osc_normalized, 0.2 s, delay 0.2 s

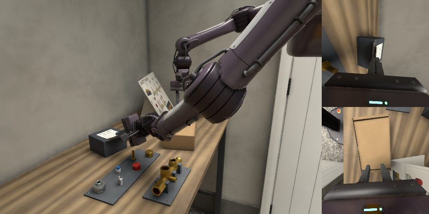R 551 -236 992, -5 13 -99, 95 31 -1, 30. L 689 72 933, 90 -15 -41, 41 -7 91, 0. Base. Camera 142 680 1276, 48 -83 -28, -87 -50 -2

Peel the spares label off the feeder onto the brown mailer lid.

[-0.006, 0.004, 0.004, 0.000, 0.000, 0.000, 0.45, -0.146, -0.054, 0.179, -0.005, -0.013, -0.097, 0.99, 0.000, 0.000, 0.000]
